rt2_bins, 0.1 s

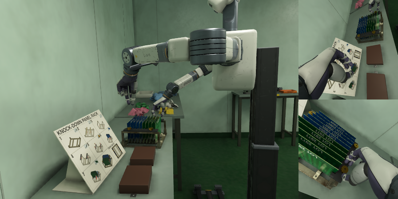R 510 -312 964, -1 14 -99, 99 16 1, 31, tips 14 24 124, 24 70 125, 6 70 125, -10 40 66, -22 39 59. L 479 300 1175, 0 0 -100, -65 76 0, 11, tips 15 -34 124, 24 -60 126, 7 -60 126, -10 -40 66, -22 -39 59. Base. Camera 140 1183 1336, 28 -95 -16, -96 -27 -5

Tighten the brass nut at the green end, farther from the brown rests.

0 128 128 125 128 128 128 172 128 128 128 128 128 128 128 128 128 128 128 128 128 128 128 128 128 128 128 128 128 224 128 128 128 128 128 128 128 128 128 128 128 128 128 128 128 128 128 128
